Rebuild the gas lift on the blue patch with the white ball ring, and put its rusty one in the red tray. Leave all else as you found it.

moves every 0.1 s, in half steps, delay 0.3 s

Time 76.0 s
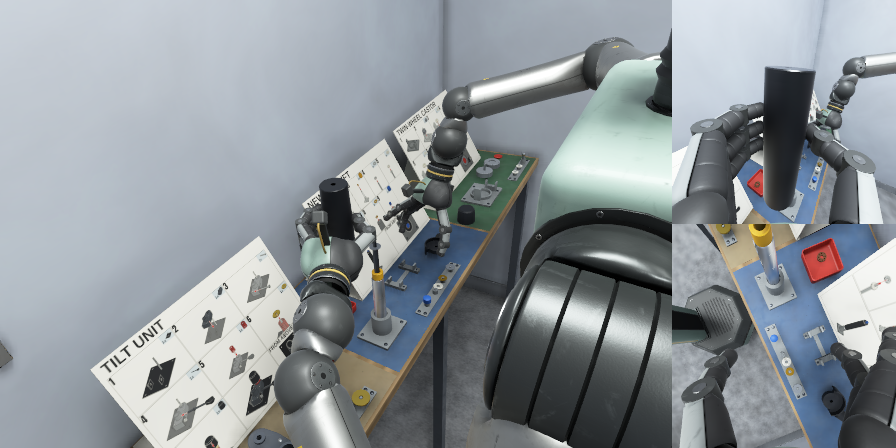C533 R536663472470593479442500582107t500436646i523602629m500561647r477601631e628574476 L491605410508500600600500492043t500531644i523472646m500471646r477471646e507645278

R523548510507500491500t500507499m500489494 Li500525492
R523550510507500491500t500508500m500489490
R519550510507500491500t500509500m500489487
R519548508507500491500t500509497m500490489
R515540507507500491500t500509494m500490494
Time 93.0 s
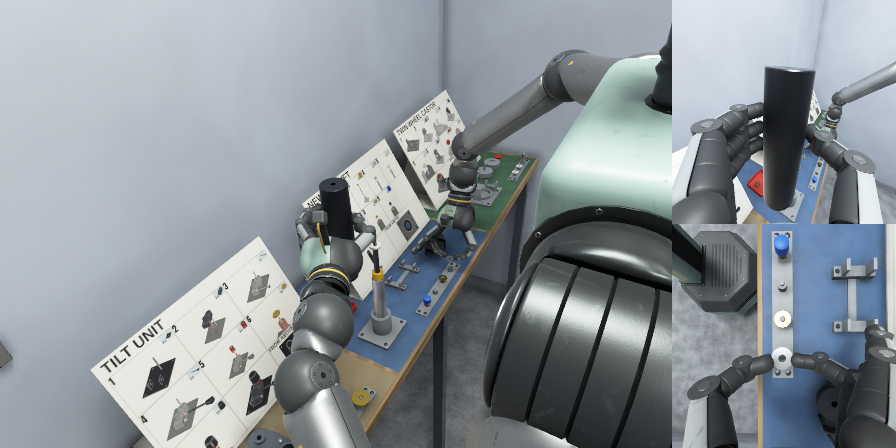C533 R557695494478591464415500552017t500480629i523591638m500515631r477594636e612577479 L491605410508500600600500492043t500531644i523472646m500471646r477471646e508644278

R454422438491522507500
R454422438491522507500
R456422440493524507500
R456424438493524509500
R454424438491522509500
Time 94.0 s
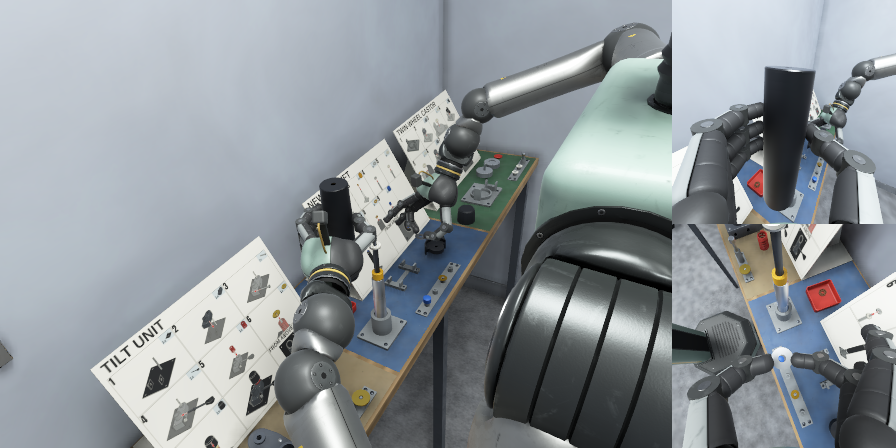C533 R532654465453581466442500581017t500480629i523588639m500515631r477589639e635567474 L492605410508500600600500492043t500531644i523472646m500471646r477471646e508644278

R431440459509478491500
R435458454509482489500
R445482453513490487500
R458504458515498486500
R475516470509502491500
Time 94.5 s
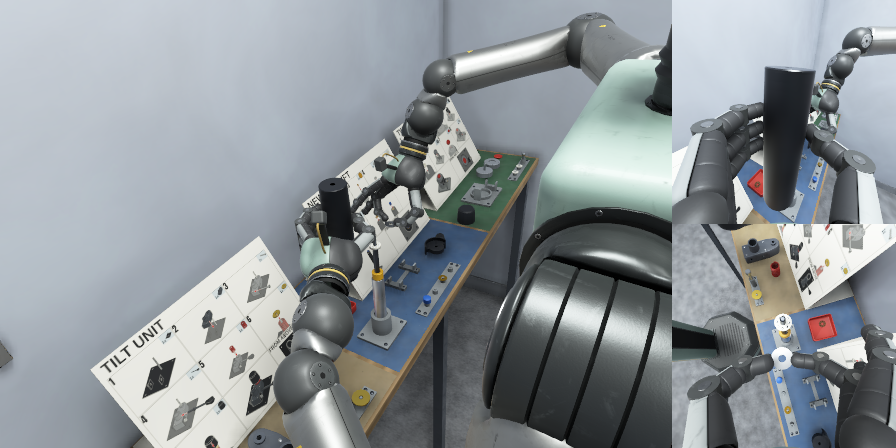C533 R514637453462585464431500572017t500480629i523588639m500515631r477589639e618562479 L491605410508500600600500492043t500531644i523472646m500471646r477471646e507644278

R488516485504502498500
R499510494
hold
hold
hold
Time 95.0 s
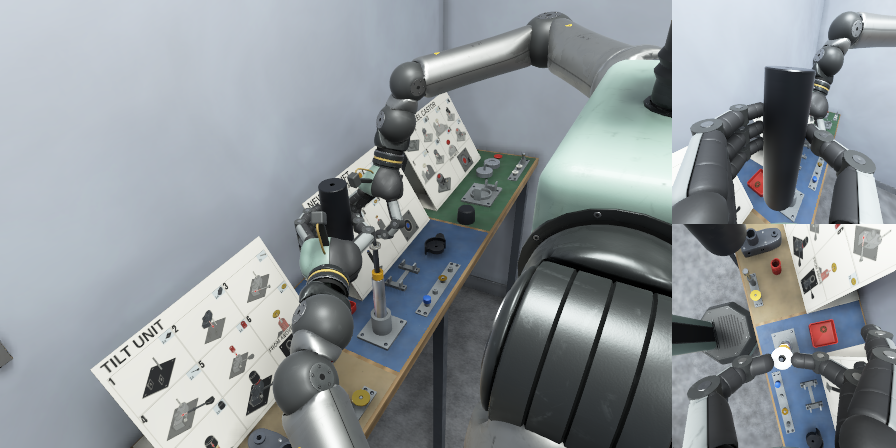C533 R506639446470591470429500571017t500480629i523588639m500515631r477589639e600559480 L491605410508500600600500492043t500531644i523472646m500471646r477471646e508644278

hold
R504500500
R506500501
R506500499
hold
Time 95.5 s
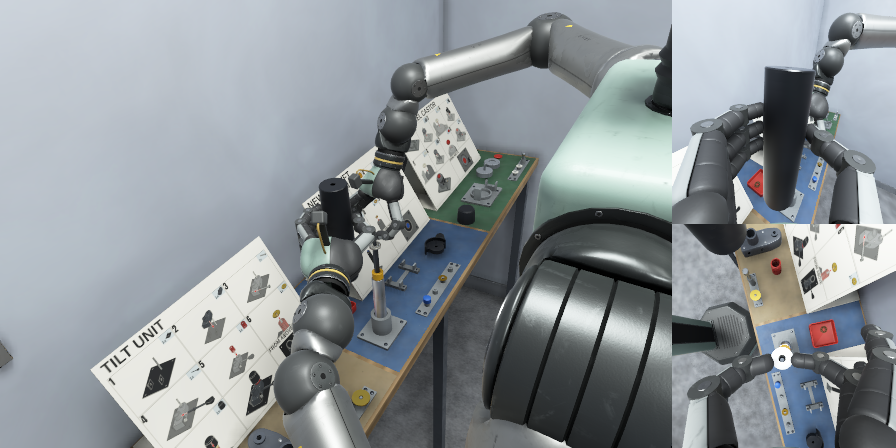C533 R506639446470590470429500571017t500480629i523588639m500515631r477589639e600560480 L491605410508500600600500492043t500531644i523472646m500471646r477471646e508644278

hold
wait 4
R500500498
R500504498
R502506496
R502506496
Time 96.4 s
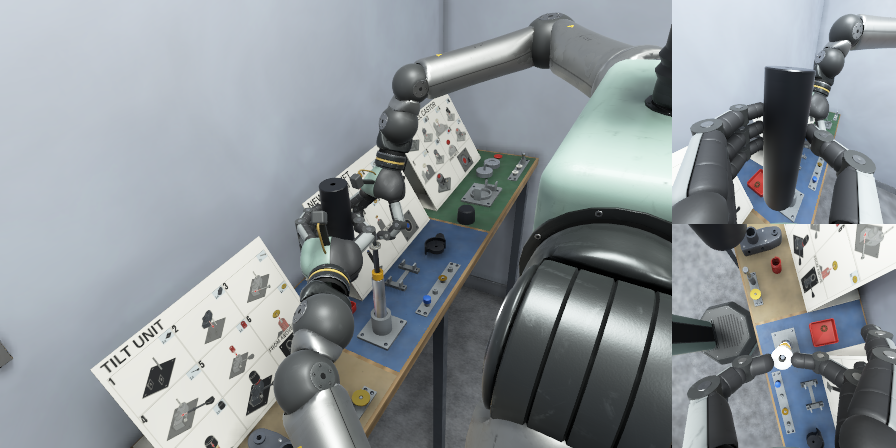C533 R507639447470590470429500571017t500480629i523588639m500515631r477589639e600560480 L491605410508500600600500492043t500531644i523472646m500471646r477471646e507644278

R502508498
R502510498
R502512498
R500512498t500502500
Rt500501500m500499499
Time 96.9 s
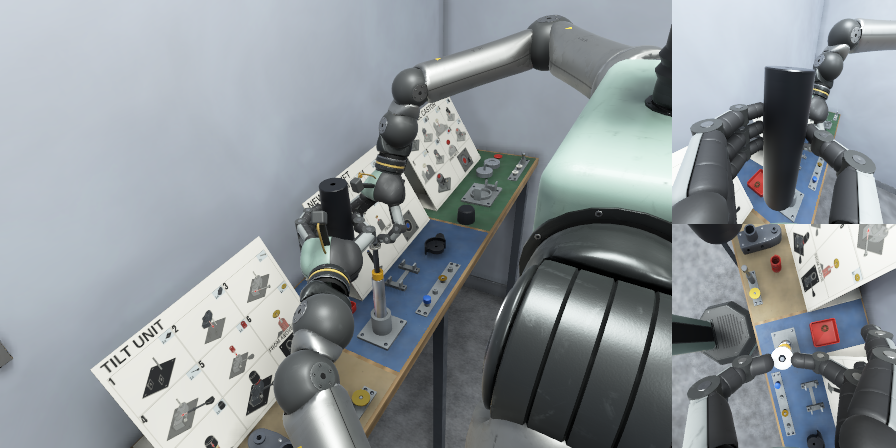C533 R507642447470590470429500571017t500480629i523588639m500515631r477589639e600561480 L491605410508500600600500492043t500531644i523472646m500471646r477471646e507644278

Rt500499500m500501500
hold
Rm500502500
Rt500496500i500507496m500506500r500506496
Rt500495500i500510493m500507500r500509493
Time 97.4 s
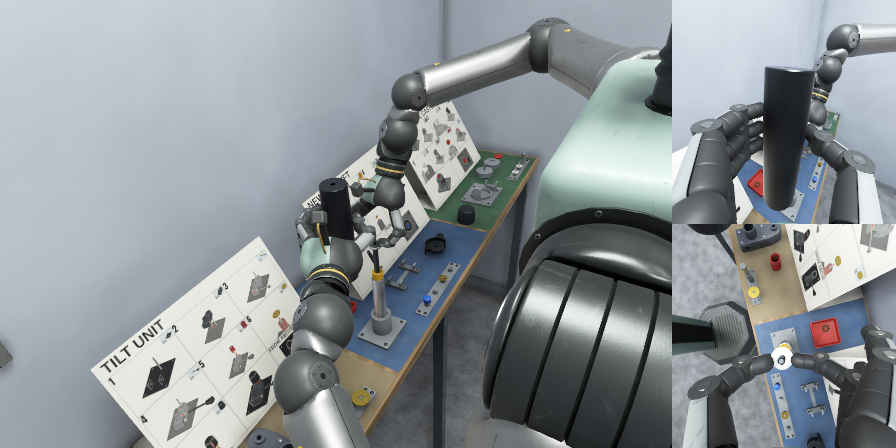C533 R506644447470590470429500571017t500480629i523588639m500515631r477589639e600562480 L491605410508500600600500492043t500531644i523472646m500471646r477471646e507644278

Rt500497500i500511493r500510493
Ri500507495r500507495
Ri500505496r500505496
hold
R502488498e496486498
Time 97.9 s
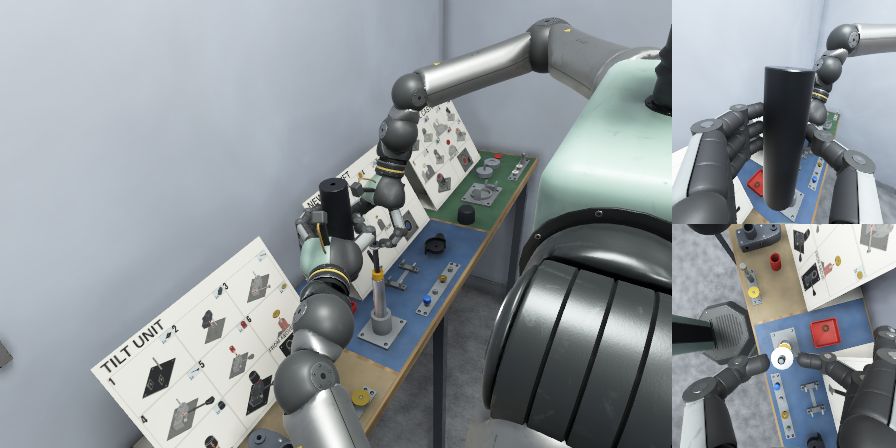C533 R506644447470590470429500571028t500476629i523599632m500522631r477599632e600562480 L491605410508500600600500492043t500531644i523472646m500471646r477471646e507644278

R504476500e500484498
R509464507
R516460515
R514462517
R511472513
R505484506
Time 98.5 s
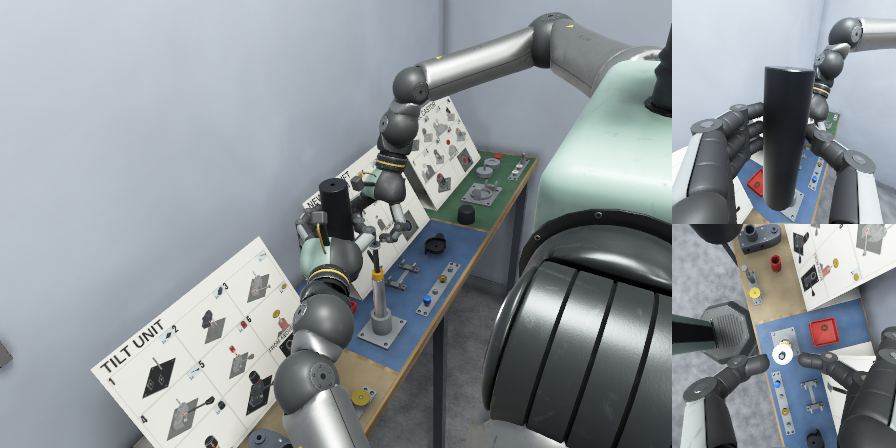C533 R507640448470590470429500571029t500476629i523602629m500522631r477602629e601559480 L491605410508500600600500492043t500531644i523472646m500471646r477471646e507645278

hold
hold
hold
hold
hold
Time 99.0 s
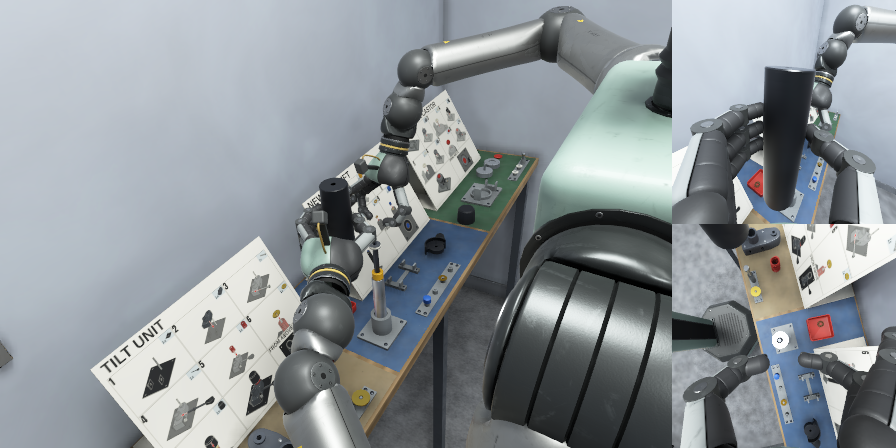C533 R509634451470590470429500571029t500476629i523602629m500522631r477602629e604557480 L491605410508500600600500492043t500531644i523472646m500471646r477471646e507645278

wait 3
R509496505t500501500m500499500
R518494514
R531502529498502502500
R546514540495504507500
R563532548489508511500 L507496507
R572546551487510513500 L512496521
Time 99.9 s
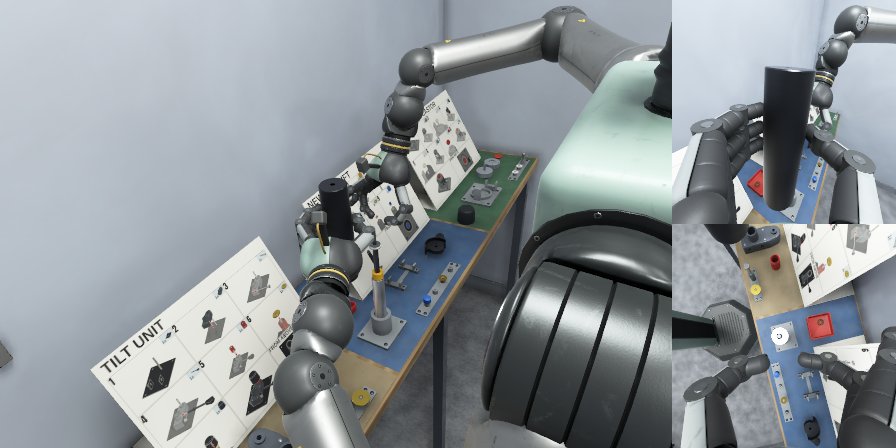C533 R511634452470590470429500571028t500476629i523602629m500522631r477602629e606557480 L491605410508500600600500492043t500531644i523472646m500471646r477471646e507645278

R572558551487510515500 L520498540
R567564547487510513500 L528498559
R561572544493512507500 L534498577
R552576539502514498500 L539496587
R545582532505514491500e506506499 L541496586
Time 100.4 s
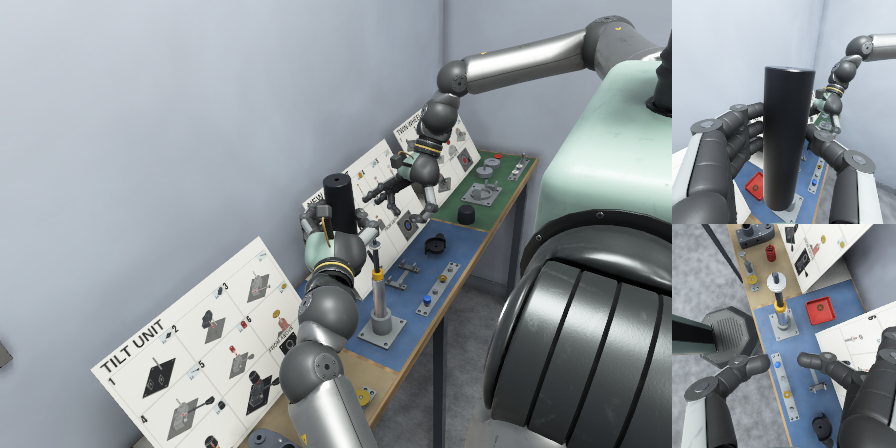C533 R527643465459584464434500575027t500476629i523602629m500522631r477602629e628564477 L494605415509500600600500491043t500531644i523472646m500471646r477471646e508646283

R541586528507514489500 L538498579
R537586526509516489500 L530506559
R537588524509516489500 L522516538
R537588524509514489500 L510528515
R535588525509514489500 L502538502
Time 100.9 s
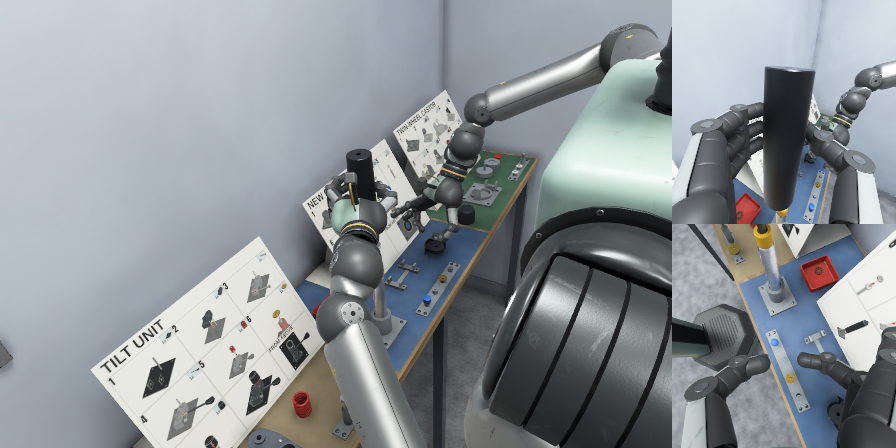C533 R541665476456584469444501583027t500476629i523602629m500522631r477602629e635568474 L504605438508500600600500492043t500531644i523472646m500471646r477471646e514648305

R524588518507510493500 L500548496
R515584511504506496500 L500554496
R508568503502504498500 L502564498
R502548500e468520505 L502568498
R502532496 L502570496
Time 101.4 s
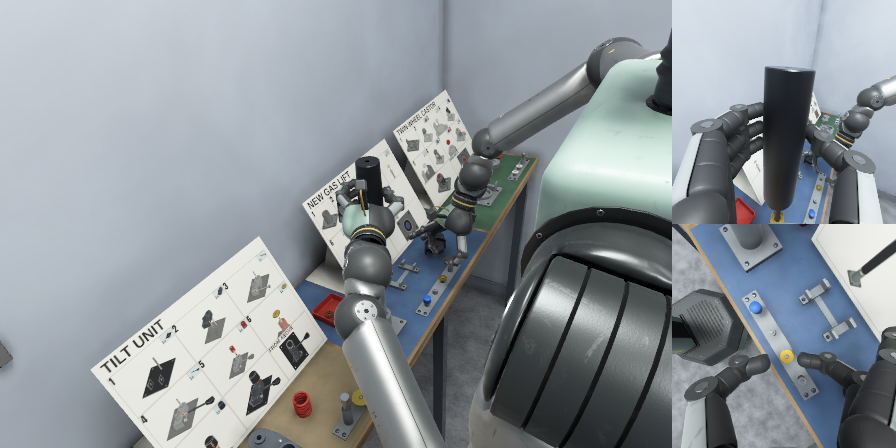C533 R550690483461590480455500589027t500476629i523602629m500522631r477602629e630574475 L507615444508500600600500492043t500531644i523472646m500471646r477471646e519649306

R500520496 L499570494
L500568496
R500500498 L500568498
L500564498
L500562496
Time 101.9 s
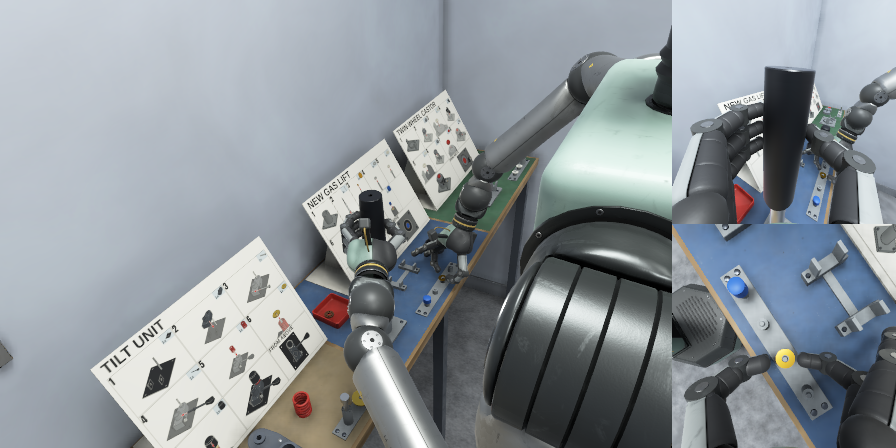C533 R551704483462591481456501590027t500476629i523602629m500522631r477602629e624580476 L507634444509500600600500491043t500531644i523472646m500471646r477471646e523650301

L500552496
L500542498
L500530498
L500522498
L500518498
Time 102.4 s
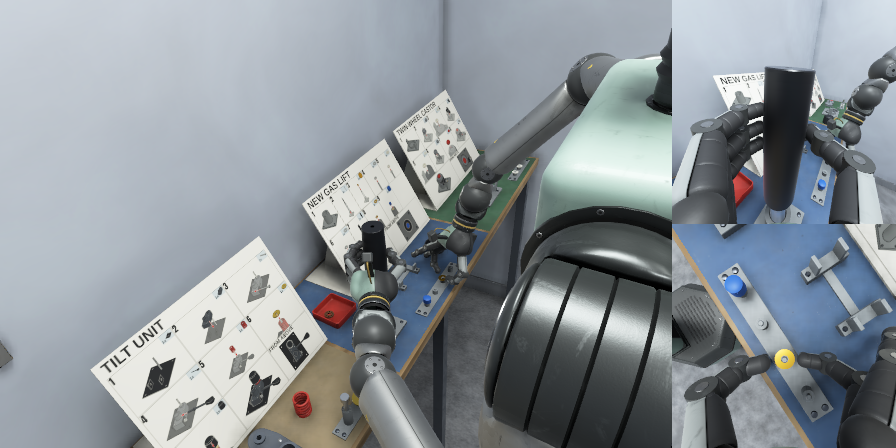C533 R551704484462591481456500590027t500476629i523602629m500522631r477602629e623580476 L506651444509500600600500491043t500531644i523472646m500471646r477471646e525650300

L500518498
L500516496
L500514496
hold
L500500498
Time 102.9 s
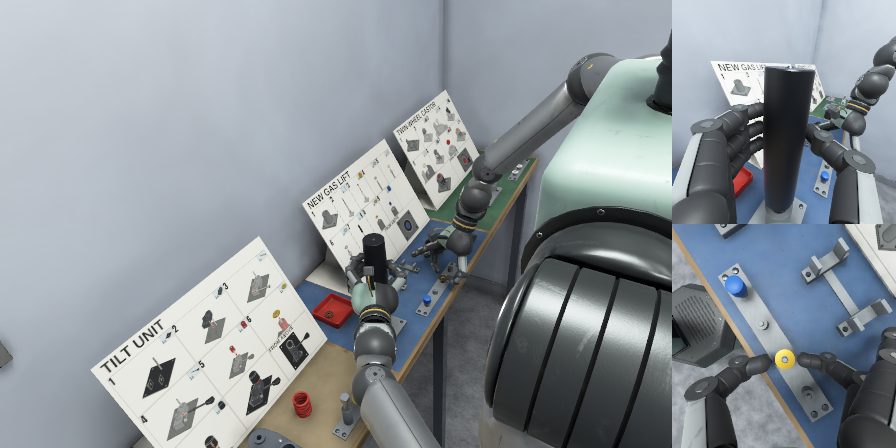C533 R551704484462591481456500590027t500476629i523602629m500522631r477602629e623580476 L506659444508500600600500492043t500531644i523472646m500471646r477471646e525650300

hold
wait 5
R498496498
hold
R500498498
hold
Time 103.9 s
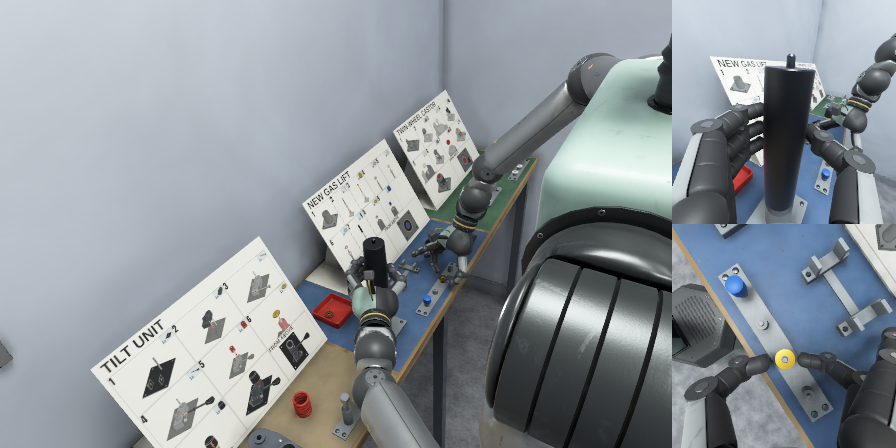C533 R551704483462591481456500590027t500476629i523602629m500522631r477602629e623580476 L506661444508500600600500492043t500531644i523472646m500471646r477471646e525650301

hold
R500500500
R498504502
hold
R500500500
hold
Rt500503500m500496500
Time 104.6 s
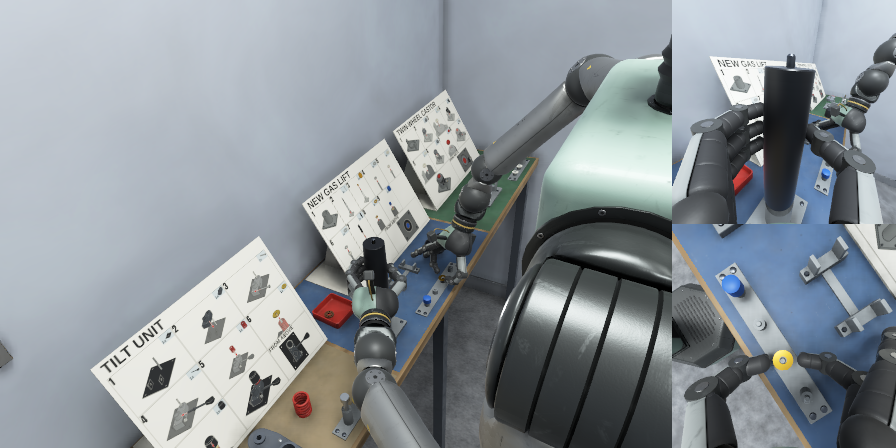C533 R551705484462591481456500590027t500476629i523602629m500522631r477602629e623580477 L506661444508500600600500492043t500531644i523472646m500471646r477471646e525650301

Rt500507500m500495500
Rt500509500m500495500
Rt500504500m500495500
Rt500497500m500495500
Rt500500499i500499501m500497499r500499501
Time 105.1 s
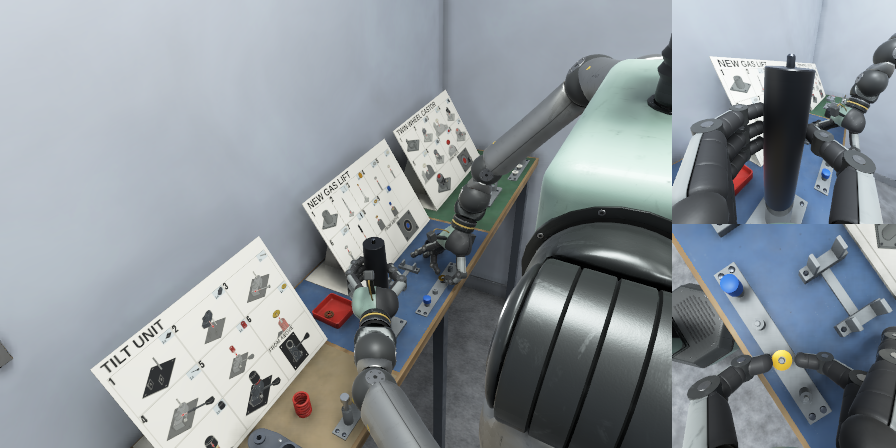C533 R551705484462591481456500590020t500480629i523602629m500518631r477602629e622580477 L506661444508500600600500492043t500531644i523472646m500471646r477471646e525650301

Rt500501498i500494505m500497498r500495504
Rt500504498m500497498r500494505
Ri500494505r500494505
Rt500503499i500494505r500494505
R500492498i500494504r500493505
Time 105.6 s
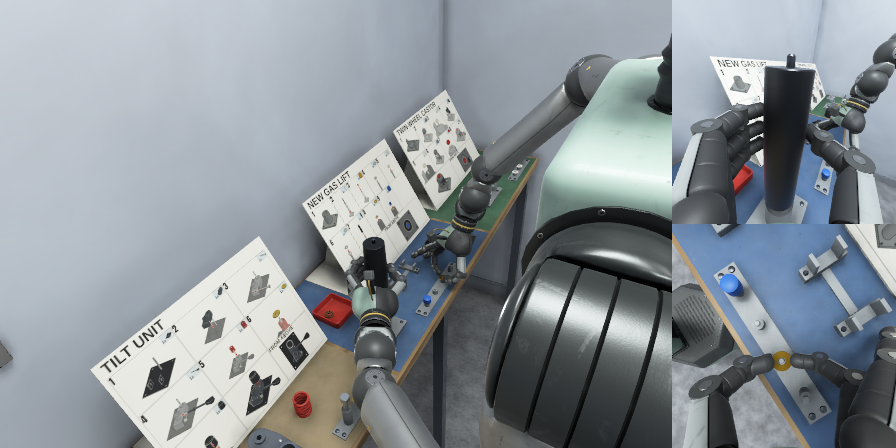C533 R551705484462591481456500590015t500481629i523599632m500514630r477599632e622580477 L506661444508500600600500492043t500531644i523472646m500471646r477471646e525650301

R502482498i500497502r500496503
R502468498m500496499
R500452496t500502499i500497501r500498501
R491434489500498502500i500497502m500498500r500499501
R479418476498496504500t500502501i500512491m500501502r500512491
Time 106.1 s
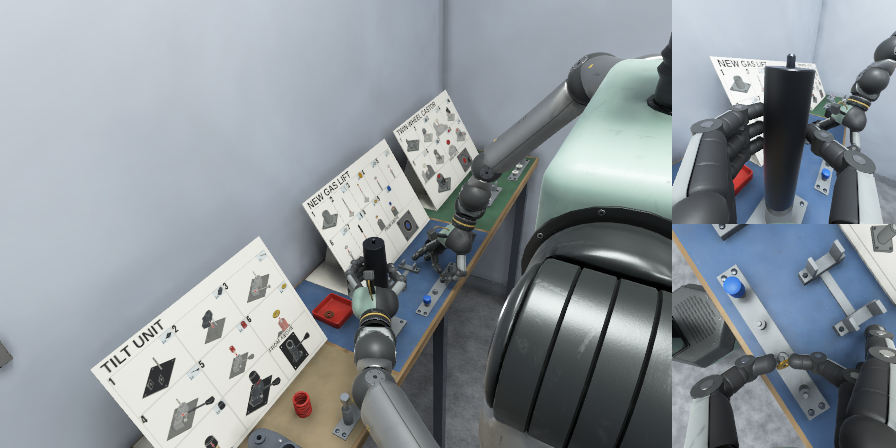C533 R551702484462591481456500590011t500483628i523592638m500512629r477591638e623580476 L506661444508500600600500492043t500531644i523472646m500471646r477472646e525650301

R470410463495494507500t500501500i500512491m500499500r500511491
R463408453493492511500t500502501i500510492m500502501r500507494
R466422457493494509500r500504496
R481458476496496504500r500504496
Rr500504496
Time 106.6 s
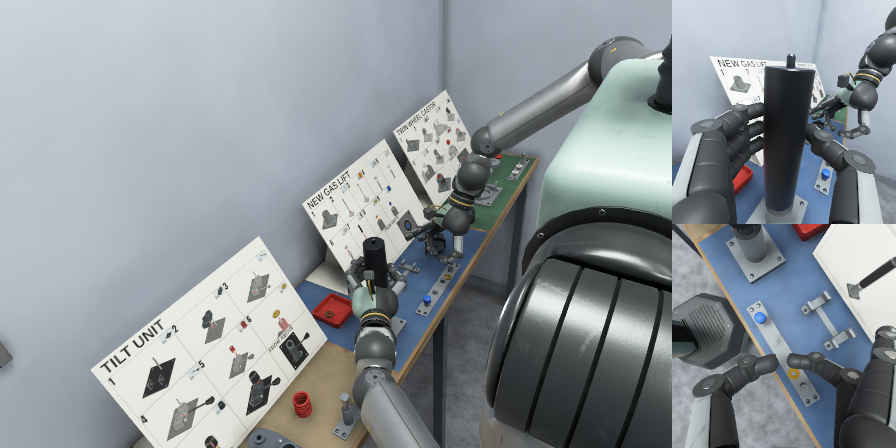C533 R546682479459588478453500588007t500485628i523600632m500510630r477599633e631573475 L506661444508500600600500492043t500531644i523472646m500471646r477472646e525650301

hold
R500498498 L500498498
Rr500507494
hold
Rr500504496
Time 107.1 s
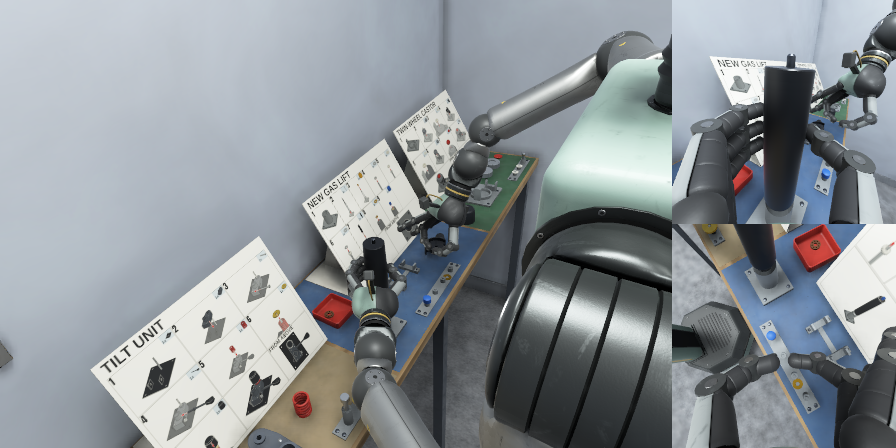C533 R542675475457587475451500587008t500486629i523603629m500512631r477598633e634571474 L506661444508500600600500492043t500531644i523472646m500471646r477472646e525650301

Rr500501499
hold
R502500500502498500500t500496500m500504500r500503498
R504502502504496498500t500493500m500507500
R506506503506490495500t500491500m500509500r500501499
